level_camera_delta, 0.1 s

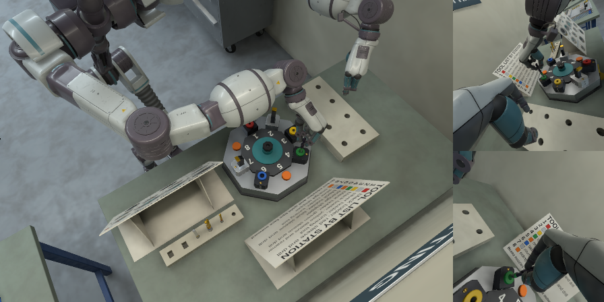R 201 970 535, -15 96 -23, 73 -5 -68, 0, tips 21 42 153, 24 69 155, 9 56 79. L 367 932 738, 0 100 -1, 25 1 97, 24, tips 22 -27 153, 22 -89 155, 8 -54 92. Base. Camera 1164, -6 89 46, 100 7 0

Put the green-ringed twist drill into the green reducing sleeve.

R500518500500500500499t502509498i501492497m500500500 L500500500t500500500i500500500m500500500 B500500500
